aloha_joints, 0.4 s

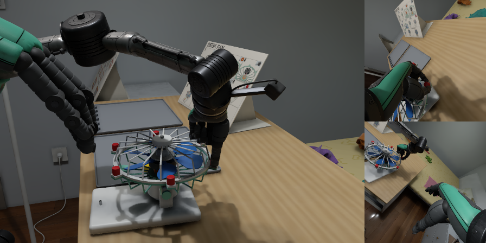R joints 106 79 -50 126 -80 90 -154, 419 -239 322, 0 0 -100, 91 42 0, 96, tips 15 -12 123, 21 106 124, 4 106 125, -13 107 122, -28 104 102. L joints 116 5 -110 54 85 -108 130, 628 104 136, -3 -2 -100, -5 -100 2, 1, tips 15 -35 124, 16 -58 125, 6 -45 63, -10 -43 56, -22 -42 51. Torso joints 159. Base. Camera 574 -510 442, -2 94 -34, 100 2 -1
[2.031, 0.087, -1.912, 0.946, 1.488, -1.888, 2.261, 0.01, 0.015, -0.035, 0.124, 0.016, -0.058, 0.125, 0.006, -0.045, 0.063, -0.010, -0.043, 0.056, -0.022, -0.042, 0.051, 1.846, 1.374, -0.880, 2.195, -1.400, 1.563, -2.695, 1.00, 0.015, -0.012, 0.123, 0.021, 0.106, 0.124, 0.004, 0.106, 0.125, -0.013, 0.107, 0.122, -0.028, 0.104, 0.102, 0.159, 0.000, 0.000, 0.000]

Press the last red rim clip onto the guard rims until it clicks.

[2.038, 0.089, -1.906, 0.948, 1.490, -1.896, 2.257, 0.01, 0.018, -0.053, 0.117, 0.019, -0.041, 0.118, 0.006, -0.045, 0.063, -0.010, -0.043, 0.056, -0.022, -0.042, 0.051, 1.848, 1.375, -0.879, 2.195, -1.398, 1.564, -2.695, 1.00, 0.015, -0.012, 0.123, 0.021, 0.106, 0.124, 0.004, 0.106, 0.125, -0.013, 0.107, 0.122, -0.028, 0.104, 0.102, 0.159, 0.000, 0.000, 0.000]
